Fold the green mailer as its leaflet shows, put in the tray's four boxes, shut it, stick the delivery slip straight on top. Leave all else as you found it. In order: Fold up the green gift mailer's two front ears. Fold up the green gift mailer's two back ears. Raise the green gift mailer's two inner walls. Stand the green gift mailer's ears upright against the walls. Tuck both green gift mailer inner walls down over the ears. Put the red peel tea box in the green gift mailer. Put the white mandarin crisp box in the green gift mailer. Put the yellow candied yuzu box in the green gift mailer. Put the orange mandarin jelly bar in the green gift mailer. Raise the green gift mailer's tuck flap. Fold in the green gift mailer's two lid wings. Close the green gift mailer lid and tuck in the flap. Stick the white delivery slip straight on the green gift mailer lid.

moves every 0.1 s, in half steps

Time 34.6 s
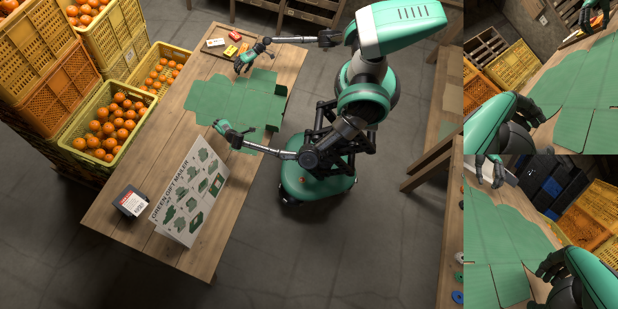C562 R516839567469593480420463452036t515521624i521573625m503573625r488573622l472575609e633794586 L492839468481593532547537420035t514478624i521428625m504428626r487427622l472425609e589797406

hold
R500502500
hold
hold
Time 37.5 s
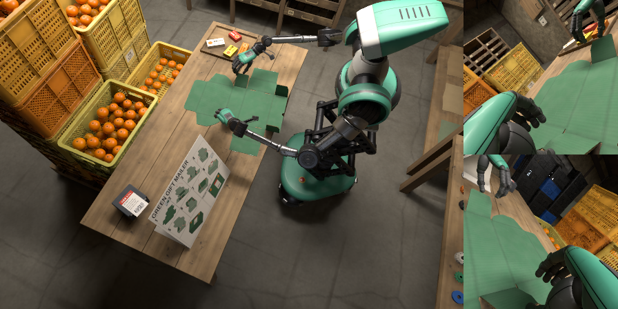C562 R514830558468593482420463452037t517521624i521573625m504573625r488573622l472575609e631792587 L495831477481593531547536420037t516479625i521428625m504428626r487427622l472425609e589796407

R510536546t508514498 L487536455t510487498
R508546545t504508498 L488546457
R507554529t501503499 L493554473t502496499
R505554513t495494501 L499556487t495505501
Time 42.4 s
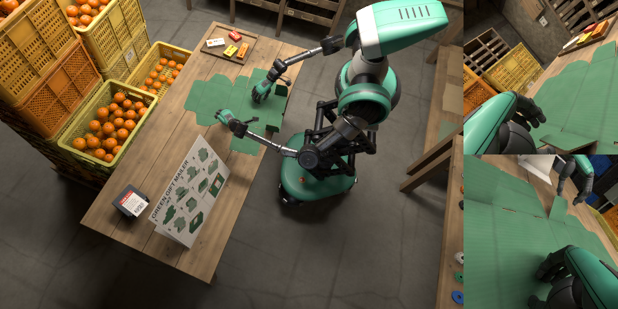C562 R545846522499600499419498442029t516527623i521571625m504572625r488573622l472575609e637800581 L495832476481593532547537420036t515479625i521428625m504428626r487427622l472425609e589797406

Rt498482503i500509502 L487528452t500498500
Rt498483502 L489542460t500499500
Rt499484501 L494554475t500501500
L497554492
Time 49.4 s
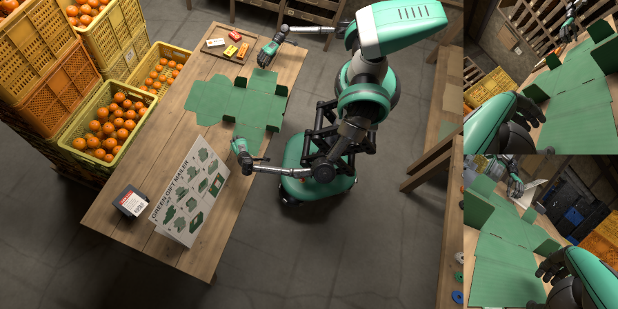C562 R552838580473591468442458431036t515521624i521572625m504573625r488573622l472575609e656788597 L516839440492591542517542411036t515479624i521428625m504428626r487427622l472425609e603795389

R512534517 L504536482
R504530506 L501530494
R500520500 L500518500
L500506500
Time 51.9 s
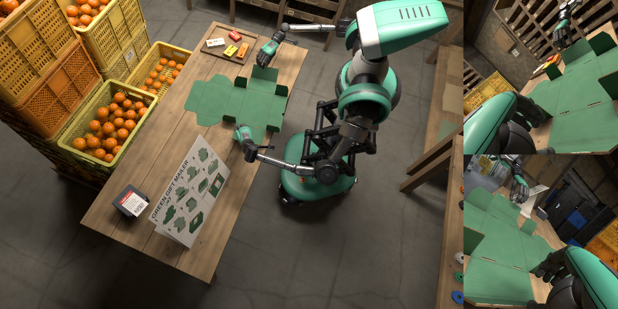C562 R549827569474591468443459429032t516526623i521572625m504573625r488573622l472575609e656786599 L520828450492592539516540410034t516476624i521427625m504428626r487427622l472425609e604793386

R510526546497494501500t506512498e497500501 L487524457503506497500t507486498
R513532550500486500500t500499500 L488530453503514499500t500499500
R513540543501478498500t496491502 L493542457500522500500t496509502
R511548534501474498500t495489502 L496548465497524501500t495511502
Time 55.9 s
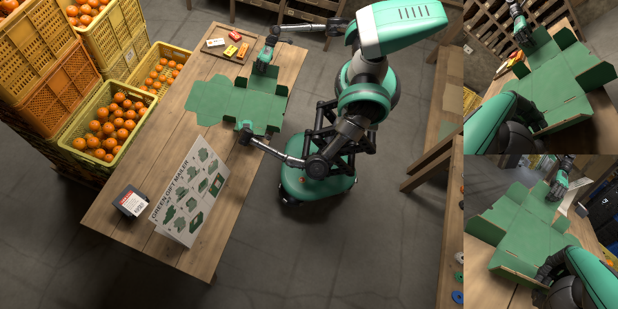C562 R549828561495599489460489409006t516540621i521559623m504562623r488561622l472563610e642784598 L525829457501599511493511401007t516461622i521440623m505438624r487439622l472437609e594789390

R490454465519500493500 L508454536480500500500t501494499i500502500m500502500r500502500l500502500
R489456462514500493500i500499500m500499500r500498499l500499500 L509456539484500502500i500502500m500502500r500503500l500502500
R488460457511500494500t501505499i500499500l500499500 L511462544488500501500t501494499i500503500m500503500r500503499l500502500
R490466454511500496500i500498500m500499500 L512466547488500501500t501494498r501504499l500503500
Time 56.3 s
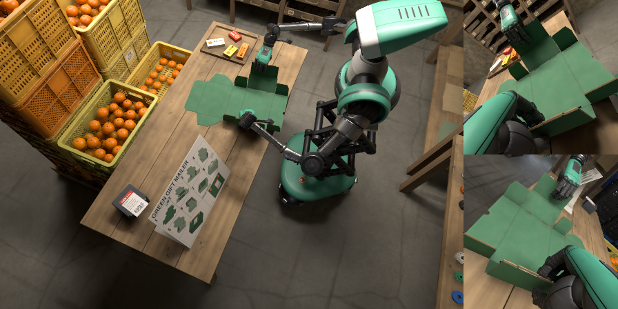C562 R547820553500600500459500409004t516540622i521557623m504561624r488560621l472562610e635782598 L527821465500600500493500400003t516460622i521443624m505441624r487440622l472439610e589787393

R489472451511500496500m500499500l501498499 L511470549489500500500t501493498i500503500m500503500l501502499
R487476450509500495500t501506498m500498500 L512474551491500500500t501492497
R486484448508500497500i500499500 L514484552491500500500m500502499
R485490445508500497500t501507498i500499500r500499500l500499500 L513492554491500500500t501491497i500502499m500502499r500503499l500501500
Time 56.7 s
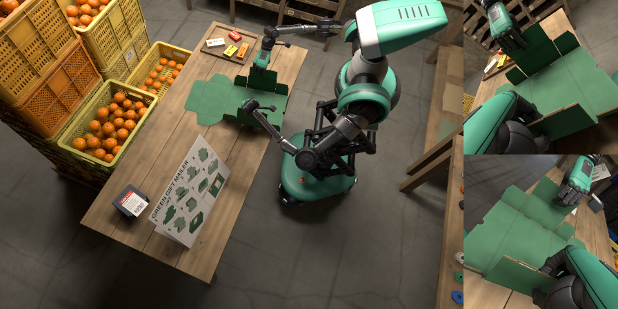C562 R545816543503600507460508409003t515540622i521556623m504559624r488560621l473562609e627782594 L529817475500600492493492401001t516460622i521446624m505443624r488441622l473439609e584787399

R486494443510500498500m500499500l500499500 L512494556490500502500
R486494448508502497500i500499500 L512496551490500502500
R492496468505502498500i500499500m500499500 L509498533
R497498488t501508497m500499500 L505498513
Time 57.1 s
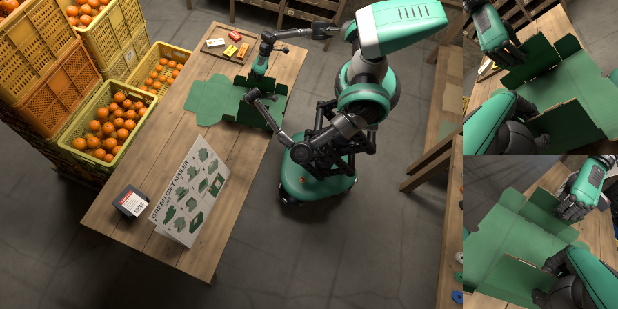C562 R542815535506599513460514409002t515540622i521555623m504558624r488560621l473564610e620782589 L531816484499599486492486401001t515461623i521446623m505444624r488442622l473438610e580787406

Ri500499500
Rm500499500
hold
R502498505497500501500 L498498495503498499500t501493498
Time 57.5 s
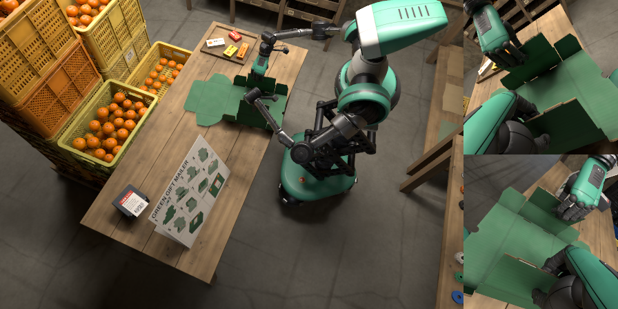C562 R542815534505599513460514409001t515540622i521554623m504557624r488560621l473564610e620782588 L531816484499599486492486401001t515461623i521446623m505444624r488442622l473438610e580787406

R509496528491500505500t501504499i500501500m500501500l500499500 L493496471509498500500t500498499i500501500m500501500r500501500l500501500
R515496555486502507500t501497501i500505501m500504501r500502500l500501500 L487496446516498498500t500501500i500499500m500499500r500499500l500499500
R517498569481502509500t500487502i500512502m500510501r500508500l500505500 L485498432521500498500t500501500i500498500m500498500r500499500l500498500
R519500570478500510500t500490502i500507502m500504501r500503500l500502499 L484500429522500499500t500499500i500499500m500499500l500499500
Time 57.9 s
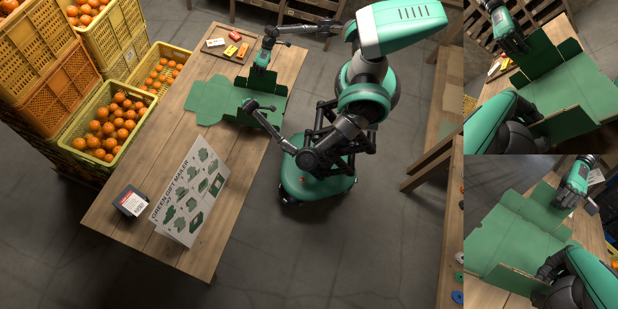C562 R545815545500600501460501409016t515533624i521563625m504564625r488565622l473567610e628782594 L529816473500600498492498400003t515462623i521445623m505442624r488440622l473436610e584787399

R518498567481500509500t500487501i500509501m500507501r500506500l500506500 L485496432522498499500t501500500i500499500m500499500l500499500
R515488559483500508500t500496500i500502500m500501500r500501500l500502500 L486488439521498498500t500502500i500497500m500498500r500497500l500497500
R512466541489500504500t500494500i500506500m500506500r500506500l500506500 L491466456512500499500t500511500i500490501m500490500r500492499l500492500
R513452519497500503500 L502450477503502503500t500514501i500487502m500488501r500492499l500492500
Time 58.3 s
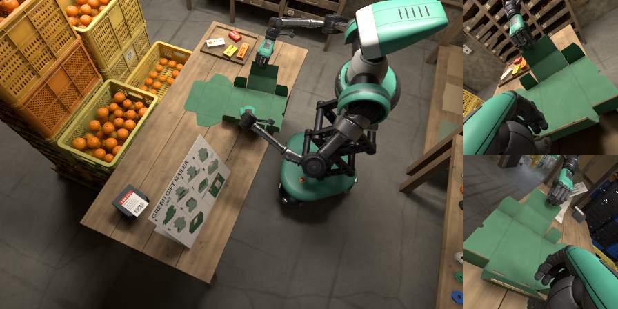C562 R548810555495599491460489409030t515524624i521569626m504569625r488569622l473571609e638781599 L526811462501599510493510401016t515469623i521438624m505436624r488435622l473431610e589786391

R518464484509498509500e514480517 L524464506495504515500t500511501i500489502m500490501r500491500l499493500
R527490455520496518500 L545492527490504526500t500506501
R533510436527494523500 L559510540488506532500i500497500r500497500
R536518431526492525500 L563518544488506532500i500498500
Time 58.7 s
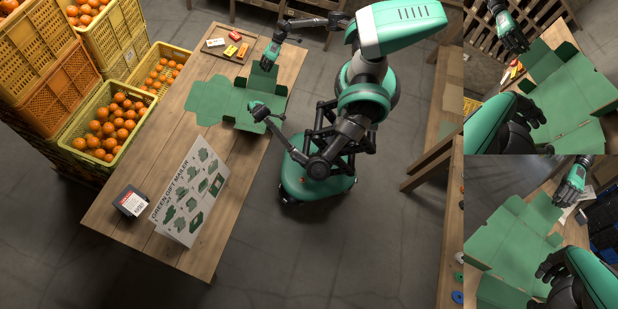C562 R553809546482598506463499407034t515522624i521571626m504571625r488572622l473573609e642778602 L535809468482598504488502401032t515477624i521430625m505429625r488429622l472426610e593785386

R539528439523492526500 L562530537491506533500
R540534450520494529500 L558538526495506535500
R545544463516496532500 L558548513498506534500
R550554472512494532500 L557554500502506534500
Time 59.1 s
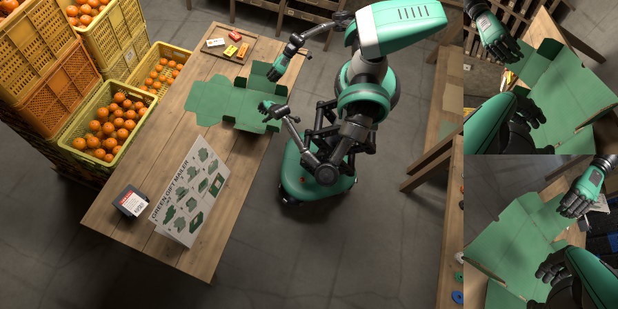C562 R561817538462590518466505406034t515522624i521571626m504571625r488572622l473573609e649779603 L546818472458591502485495401033t515477624i521429625m505429625r487428622l472426610e603786380

R553560480511494534500 L554560492504506535500
R549556483512494532500 L550558492505506533500
R531534490508496521500 L533538495504504521500
R511514496
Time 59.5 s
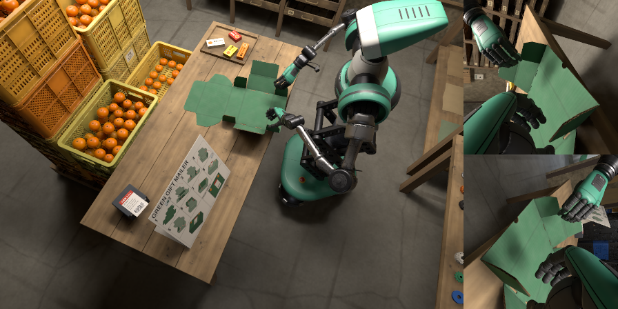C562 R569826535445580523468505405034t515522624i521571626m504571625r488572622l473573609e662777604 L554827471441581506483495402033t515477624i521429625m505429625r487428622l472426610e616782372

hold
hold
hold
hold
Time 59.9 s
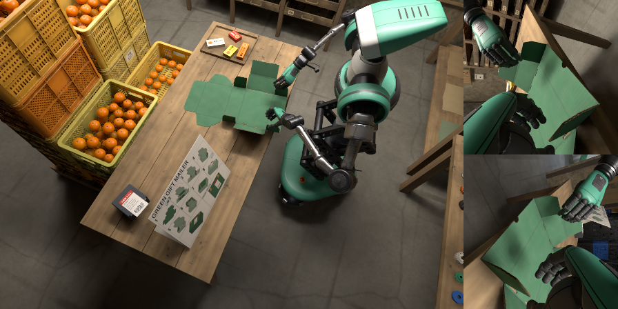C562 R568827535445581523468505405034t515522624i521571626m504571625r488572622l473573609e662778604 L554827471442581506483495402033t515477624i521429625m505429625r487428622l472426610e616782372

hold
L503500499
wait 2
R500498500
hold
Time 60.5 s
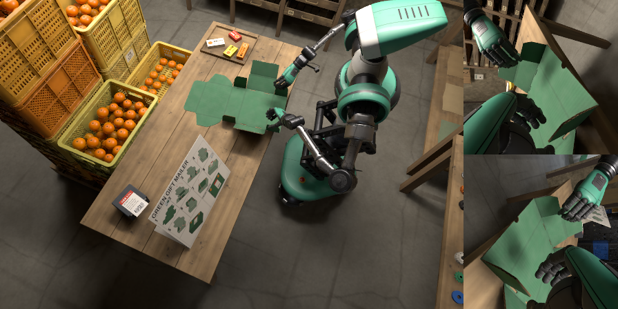C562 R568826535445581523468505405034t515522624i521571626m504571625r488572622l473573609e662778604 L554827471442581506483495402033t515477624i521429625m505429625r487428622l472426610e616782372

R507508499500500504500t500502500i500499500m500499500r500499500l499499500 L505508498500500504500t500497500r500501500l500502499
R521526498501500512500 L518524495501500512500t500493499i500503500m500501500
R532536497504500515500t500506500i500495500m500495500r500495500l500495500 L527536493503500517500t500495500i500504500m499504500r500505500l500503500
R534536493503500517500t500504500i500498500m500499500r500495500 L529536493505500518500i500504500r500505500l500504500
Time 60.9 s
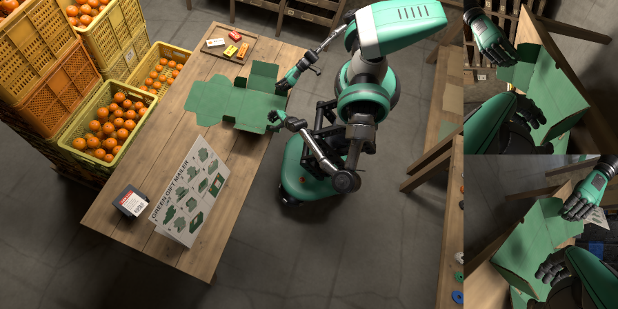C562 R571831535440577524468504405029t515525624i521569626m504569625r488570622l472572609e667778604 L557832470436577507484495401026t515472624i521431625m504431625r488430622l472428609e621782370

R527530493504500515500t501512497i500493498m500497499r500494500l500494500 L527532494504500515500t500497500i500504500m500505500r500505500l500505500
R520526494504500511500t500503500i500495500m500496500 L521528496502500510500t500496500i500504500m500505500r500505500l500505500
R513518495502500505500t500502500r500495500l500495500 L514520498502500505500i500504500m500505500r500505500l500505500
Rt499500501i500497500m500496500r500495500l500495500 L505508498501500503500t500497500i500504500m500505500r500505500l500505500
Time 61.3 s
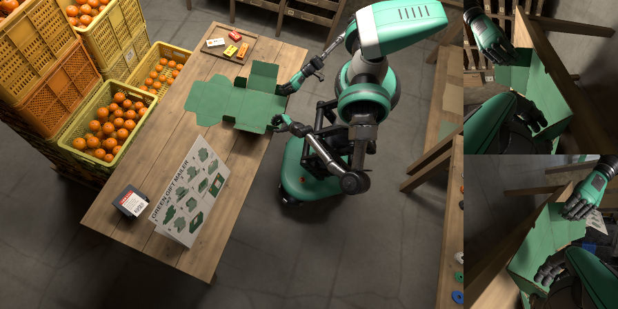C562 R576836533434571526467504406018t515531624i521563625m504565625r488563622l472565609e673780601 L561837469430571509484496401017t515469624i521436625m504437625r488437622l472434609e629783370

R502502501t500502500i500495500m500495500r500495500l500495500 Lt500496500i500504500m500505500r500505500l500505500
Rt500503500i500495500m500495500r500495500l500495500 Li500504500m500505500r500505500l500505500
Rt500503500i500496500m500496500r500495500l500495500 Lt500496500i500505500m500505500r500505500l500505500
Rt500503500i500495500m500495500r500495500l500495500 Lt500496500i500505500m500505500r500505500l500505500
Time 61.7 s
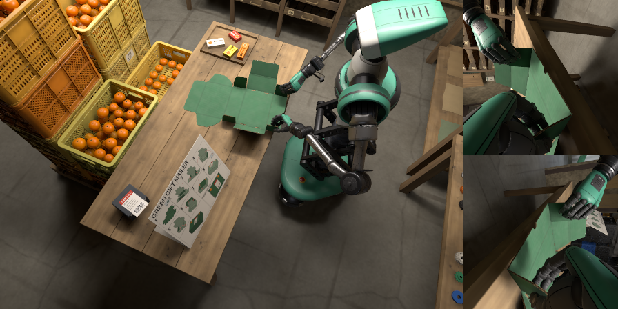C562 R576837533434571526467504406009t515534624i521558625m504559625r488557622l472559609e673780601 L561837469430571508484496401007t515465624i521441625m504443625r487443622l472441609e630783370

Rt500503500i500495500m500495500r500495500l500495500 Lt500496500i500505500m500505500r500505500l500505500
Rt500504500i500495500m500495500r500496500l500496500 Lt500496500i500505500m500505500r500504500l500505500
R494496499499500493500t500504500i500496500m500495500 L495496502497500492500t500499500i500505500
R486490502495500478500t500504499i500496499m500499500r500496500l500496500 L487490505495500478500t501487495i500506497m500503498r500503500l500504500
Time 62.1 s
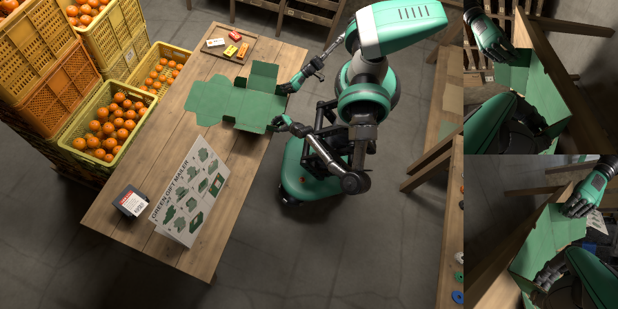C562 R576836533435572526467504406002t515537624i521554626m504553625r488552622l472553609e672780602 L561837469431572508484496401001t515463625i521446626m504448626r487449622l472447609e628783370

R478486505491500465500t502517493i499489495m500497498 L477486507491500465500t503474488i499511494m501505496
R473486506491500461500t503529486i499483492m500494496 L474484508491498461500t504465481i499516491m501507495
R476486505491500461500t504532484i499482491m501493496r501494497 L474484508491498461500t503468483m501508495r501506497
R478488505491500461500t504532484i499481491m501493497 L477486507491500461500i497517492m500509496
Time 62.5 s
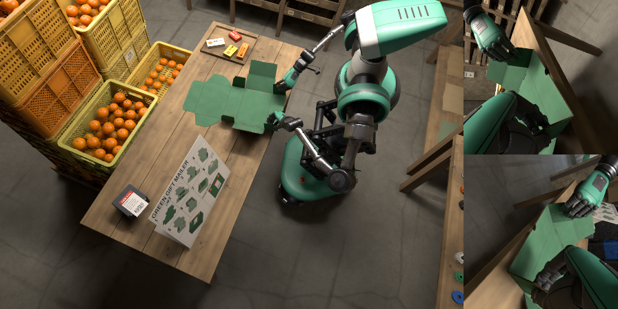C562 R572834534456587521469507405000t515539624i519552625m504552624r487550622l472550609e660778604 L557835471452588503483494402000t517460624i526448625m504448624r487449622l472449609e614784373

R475490506489502462500l500499500 L476488505491500461500
R473492507489502460500r501496498 L475490506491500461500i493515493m500507497
R472494509491502461500 L473492507491498461500r501504498
R473498507491502461500 L473494507489498460500
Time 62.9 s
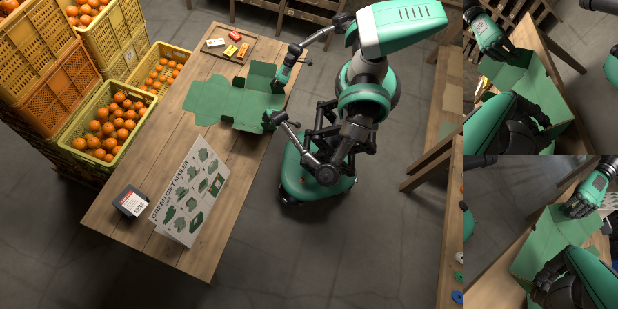C562 R568832535482597514471508405000t516539624i521552625m505551624r488548621l472549609e649782601 L553833472478597497481492402000t517461624i527449625m503449624r487451621l472450609e603788382

R473500507491502461500 L473496507489500460500t503466482i493516492
R473504507492502459500 L473500507491500461500
R472508509492502459500 L470504508491498461500
R472512509490502458500 L470508508489498462500i499514493
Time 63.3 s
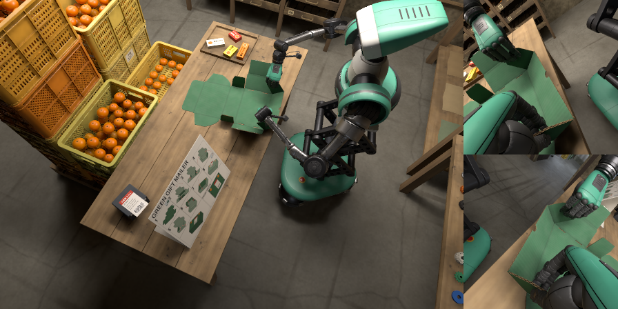C562 R563830536509599507474509404000t516538624i521551625m505551624r488548621l472549609e636785596 L549832473506599490478492403000t516461624i520449624m503449624r487450621l472450609e592791393

R473518507490502458500t503533483r500498499 L470512508489498462500
R474522508492500459500 L471516507489498460500
R477526507494500460500 L473520506489498460500
R479528508495502458500 L473524506489498462500
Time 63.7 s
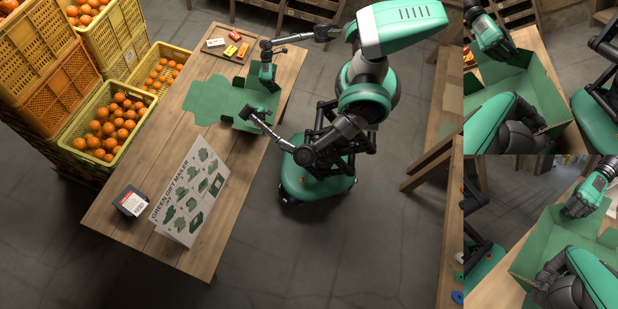C562 R558830537535594499476508403000t516539624i521551625m505550624r487548620l472549609e623786587 L544832474533593483475491404000t516461624i520449624m503449624r487450621l472450609e582790407

hold
R512518499503500503500 L507514499499498506500
R529512493510500526500 L525508494505498528500
R538510493510500535500 L533504491507498538500
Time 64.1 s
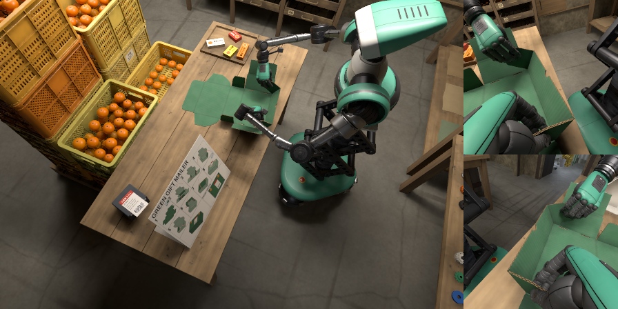C562 R557831537536593499476509403000t516539624i521551625m505550624r487548621l472549609e622786587 L543832474533593483475491404000t516461624i520449624m503449624r487450621l472450609e582790407

R536510494510500535500 L530506492507498538500
R533510495510502535500 L527506493508498536500
R531510494510502535500 L525506494508498536500
R531510494510500535500 L527506493510498537500
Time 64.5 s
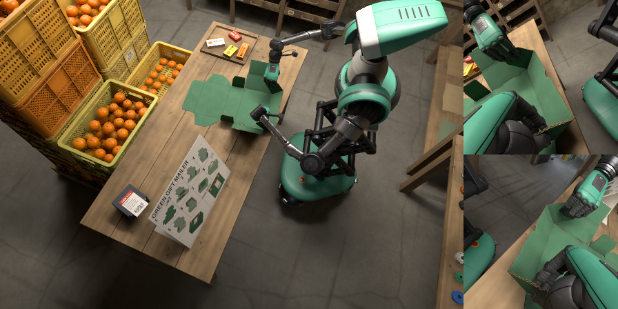C562 R562830536510599506473509404000t516539624i521551625m505551624r487548621l472549609e635785595 L548832473507599489478491403000t516461624i520449624m503449624r487450621l472450609e592791394

R527508494507500527500 L522504495507500529500
L512504497504500515500
R504506500501500503500 L502502501
hold
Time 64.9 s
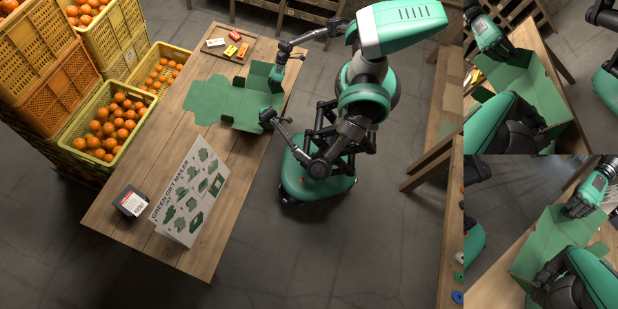C562 R565831535497600509473508404000t516539624i521552625m505551624r487549621l472549609e642784598 L551832472493600493479492403000t516461624i520448624m503449624r487450621l472450609e597790388

R502506501500502500500
R502506501
hold
R502506501502500501500t502517493i499490496m500497498r501498499 L500502500499498502500t501482493i500507497m501504498r501503499
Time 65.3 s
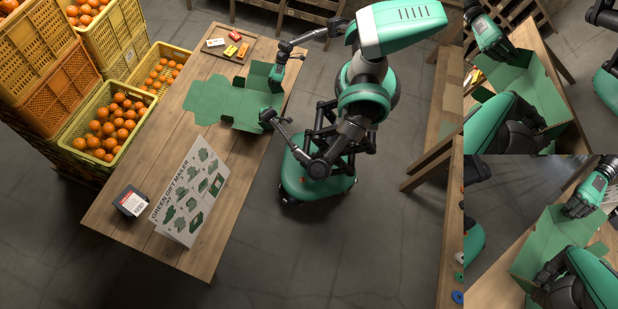C562 R565831535497600509473508404000t516539624i521552625m505551624r487549621l473549609e642784598 L551832472493600493479492403000t516461624i520448624m503449624r487450621l472450609e597790388

R504506500502500505500t501500500i500499500m500499500r500499500 L503502499499498506500t500499500i500501500m500501500r500501500
R507506499503502508500t500499500i500501500m500501500r500501500l500501500 L505502498501498507500t500501500i500499500m500499500r500499500l500499500
R510506498503502508500t500499500i500502500m500502500r500502500l500502500 L507502499503500508500t500501500i500498500m500498500r500498500l500498500
R508504497502500510500t499501499i500501499m500501500l500501500 L507502499502500510500t500498499i500500499m500499500r500499500l500499500
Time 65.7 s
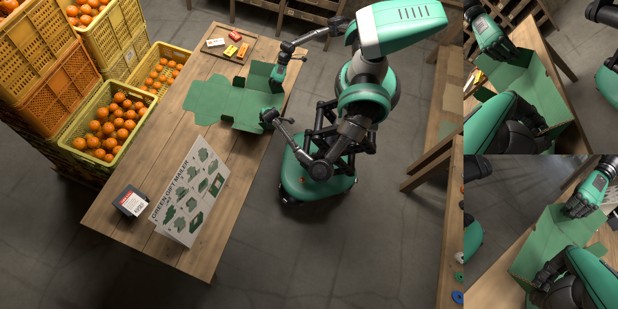C562 R566831535493599511472508404002t516536624i521553626m505552624r487549621l473550609e644784599 L551832472489599494480492402001t516464625i520447625m503447624r487449622l472449609e599790386

R507502499502500510500t500501499i500501499m500502500r500502500l500502500 L507502499502500510500t500499499i500499500m500499500r500499500l500499500
R489484504t500496500i500508500m500507501r499507500l500508500 L495482502503494503500t500504499i500495500m500494500r500494500l500494500
R461456509502502501500t499488500i500514500m500513501r500514501l499517500 L476448513504482495500t500512500i500486501m500487501r500486500l500484500
R432440515503500499500t499494501i500508501m500507501r500509500l500508500 L462430525505474489500t500506500i500493501m500493501r500492500l500491500
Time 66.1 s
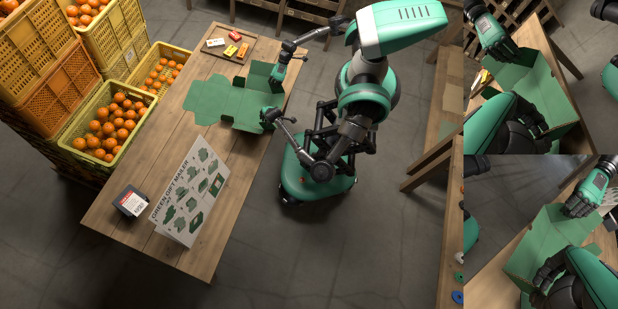C562 R563827536488599512471508405013t516531624i521561625m505559625r487557621l472559609e643783599 L550828473486599495486493401012t516468624i520441625m503441625r487442622l472441609e599789385

R417444519t499492500i500508500m500509500r501509500l500507500 L462436531506468487500t499507500i500491500m500492500r500491500l500491500
R408462524t500494500i500507500m500508500r500510500l500509500 L471458540505466489500t500502500i501496500r500495500l500494500
R400482527t500495500i500506500l500509500 L484484545503464493500t500508500i501491500m501491500r500490500l500490500
R396498530500498500500m499504500l500507500 L491502549504462495500t500504500i500496500m501496500r500495500l500494500
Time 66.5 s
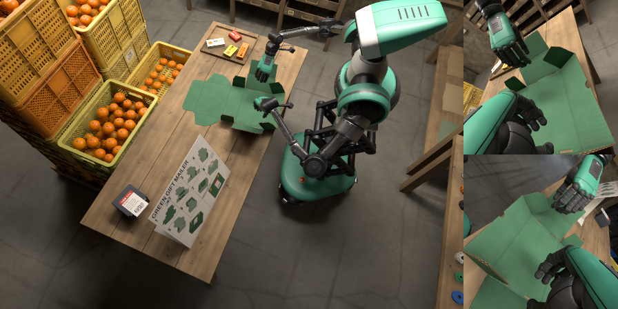C562 R544819541489599513472509404032t515523624i521570625m505569625r487570621l472571609e628783594 L544819481495600496510497401028t515475624i521431625m504432625r487432622l473430609e593791393

R395506529499496502500 L493508550503462497500t500507500i500493500m500493500r500493500l500492500
R395508529499496502500 L494508548503462497500t500504500i500496500m500496500r500496500l500496500
R394508531499498502500 L494508548503462497500t500505500i500496500m500495500r500495500l500495500
R411516528499498502500t500503500i500498500r500498500l500499500 L496510549503462497500t500504500i500497500m500496500r500496500l500496500
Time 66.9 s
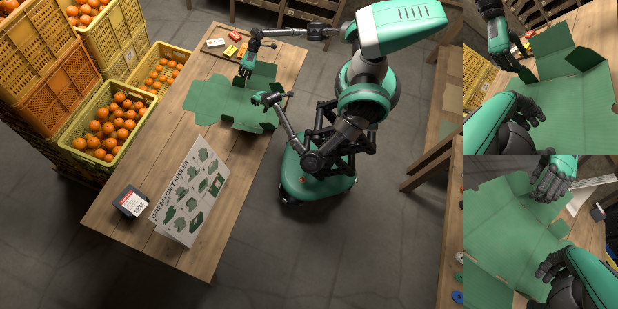C562 R522820547489599511475508404034t515522624i521571626m504571625r487571621l472573610e611780583 L543820492499600498537498407041t515481624i521425625m504425625r487425622l473423609e592796400

R440532517t500508499i500496499m500499500 L496514549503462497500
R469536510t500503500i500498500m500500501 L500518548503462499500t500502500i500498500m500498500r500498500l500498500
Rt500499500m500499500 L504524546502462501500
Ri500501500 L508530545500462500500t500502500i500498500m500499500r500499500l500499500
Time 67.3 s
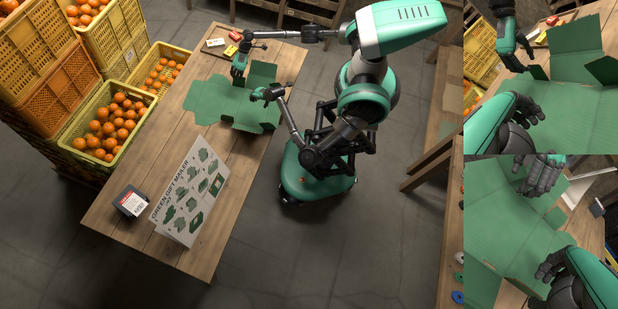C562 R513825549489599510475507403028t515526624i521569625m504571625r487570621l473572610e605778576 L542824502501600500562499421047t515484624i521422625m504422625r487422622l473419609e593801410

L508536545500464500500r500499500
R500502500 L508540545499464502500m500498500r500498500l500499500
L509540544499462502500m500499500l500499500
L509538544499462502500t500501500i500499500m500499500l500498500
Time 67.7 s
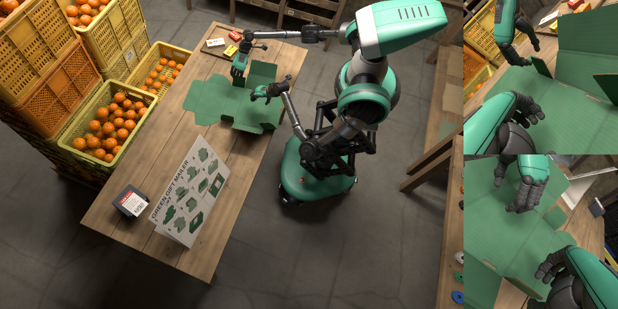C562 R513825549488599510475507403030t515524624i521569625m504570625r487570621l473572610e605778577 L544832511501600500581499441049t515485624i521421625m504420625r487420622l473418609e597807421

L509540544500462500500m500499500l500499500
L509532535500470500500e508508541
L505514518
L499502502499496502500
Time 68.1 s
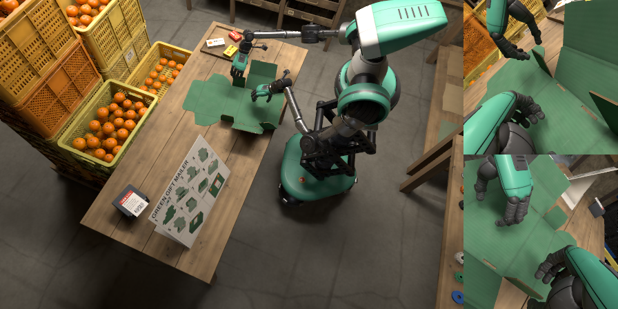C562 R514825550488599510475507403030t515524624i521569625m504570625r487570621l473572610e605778577 L545838518501600499591499459051t515486624i521420625m504420625r487420622l473417609e599809430

hold
hold
R488508497t500502500l500499500 L489516504
R479520493t501507499i500497500m500499500r500496500l500495500 L479532508
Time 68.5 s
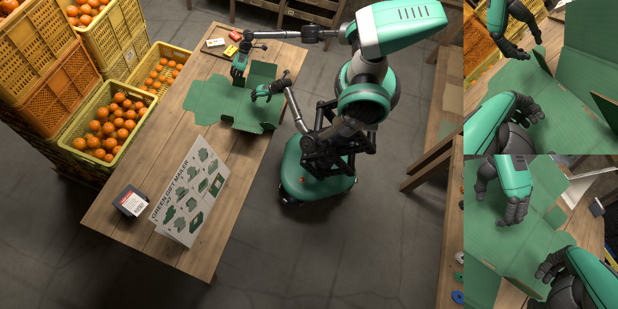C562 R513826549488599510475507403030t515525624i521569625m504570625r487570621l473572610e604778576 L545840518500600499591500459051t515486624i521420625m504420625r487420622l473417609e599809430

R484534493t500504500i500496500m500496500 L482538505
R495542498t500504500r500495500l500495500 L493536501
R500536500i500496500m500496500r500495500l500494500 L501534498
R502526501t500503500i500496500m500496500r500495500l500494500 L503530499
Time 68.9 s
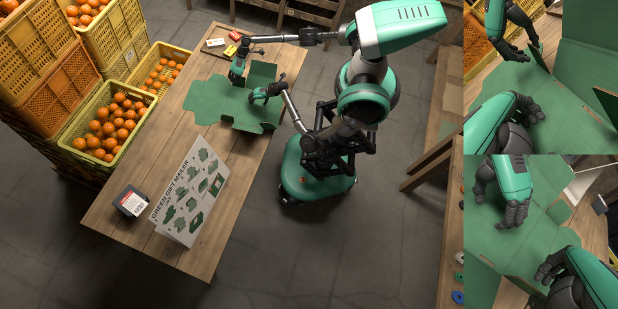C562 R510833548488599510475507403020t515530624i521565625m504566625r487564621l472566610e602778571 L542846519500600500591500459050t515486624i521421625m504420625r487420622l473417609e599809431

Rt500503500i500496500m500496500r500495500l500494500 L503532497i500498501
R497508501t500503500i500496500m500496500r500495500l500494500 Lt501500501m500499501
Rt500503500i500496500m500496500r500495500l500494500
R497502503t500503500i500496500m500496500r500495500l500494500 Li501497501
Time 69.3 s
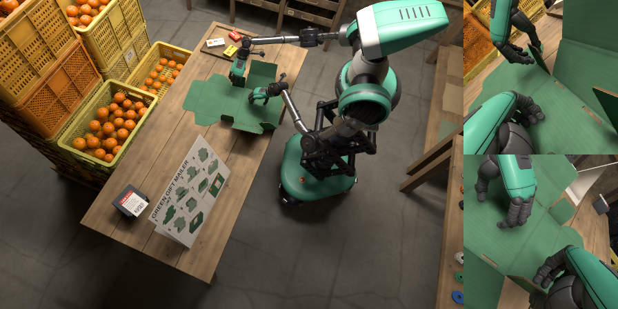C562 R511835548488599510475507403012t516533624i521560625m504561625r487557622l472558610e602779571 L542846519499600501591501459050t514487624i520422625m504421625r487420622l473417609e599809431

R497500503t499504500i500496500m500496500r500495500l500495500 Lt502500501
Rt499504500i500496500m500496500r501495500 Lm501498501
Rt500504500i500495500m500495500 Li501496500
R497500501499500502500t500504500i500495500m500495500r500498500 Li502495500
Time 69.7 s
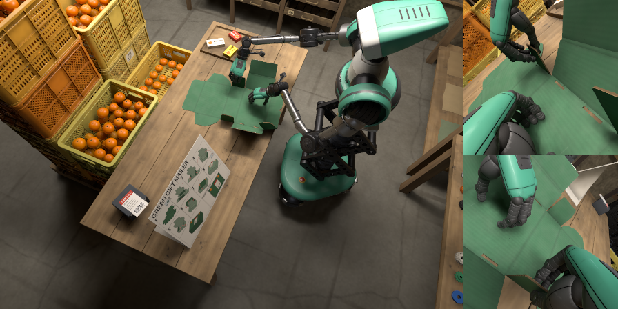C562 R511835548488599511475507403003t515537624i521555625m504556625r488552622l472553610e602779571 L542845519500600501591501459050t514486624i521422625m504420625r487420622l473417609e599809431

R504496500502500514500t500499500i500496500m500495500r500499500 Lm500498501
R514492498507500529500t501507497i499497498m500499499r500498499l500498500e560530556 Lt502501501
R525488494508500536500t502519493i499492496m501498498r500497499 Lm500497501
R530488492508498536500t504529488i499488494m501496497r501497498
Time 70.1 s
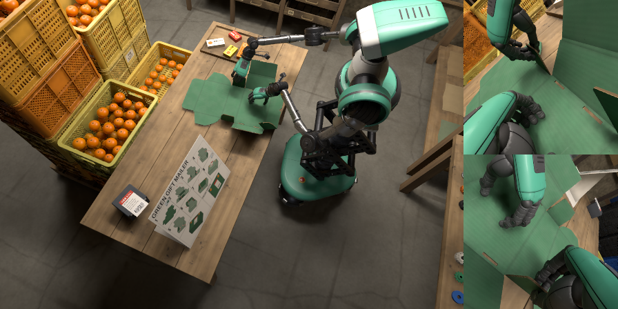C562 R513833548471594515473507404000t515538624i521553625m504553625r487551622l472551610e612784580 L542845519500600500591500459051t514487624i522420625m504421625r487420622l473417609e599808432

R532488488507498529500t504527488i499486494m501494497r501496498 Lt503500501
R534488487504500520500 Li500497500m500496501
R539490487500500509500i499485493
R542494486t504526488r501496498 Li499496501
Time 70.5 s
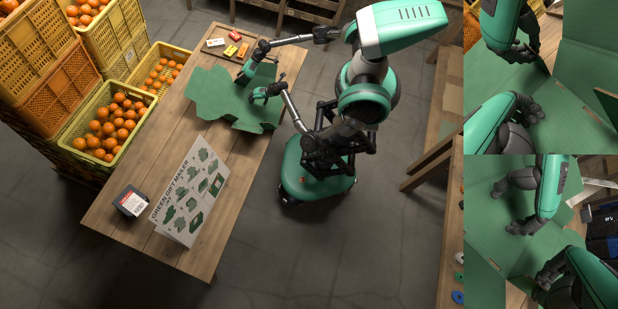C562 R519831546455588519473507404000t515539624i521552625m505552624r488551621l473551610e624787587 L542845519501600500591500459052t514487625i522420625m504421625r487420622l473417609e599808432

R542500486i499486494 Lm500495502
R541506488t504527487i497487494r500497499
R541512488 Lt503496500i499501500m500499501
R539518487 Lt502491499i499504499m500501500
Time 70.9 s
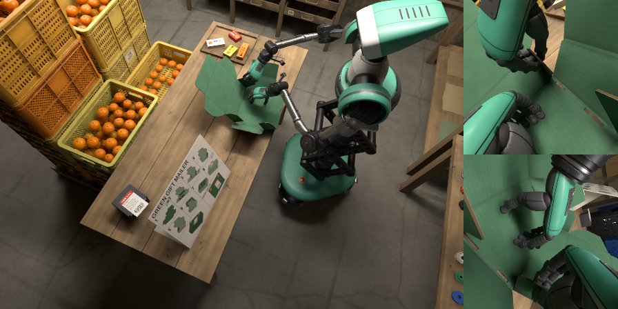C562 R528831543455587518473506404000t513539624i521552625m505552624r487551621l473551610e630788591 L542845520500600501591500459054t514489625i521420626m504420625r487420622l473417609e599809432

R535524490 Lt502487498i499507499m500503499
R533528491t507527487m500496498 Lt502487499
R525532494 Lt502488499i500505500m500502500
R515534496 Lt502490500i500504500
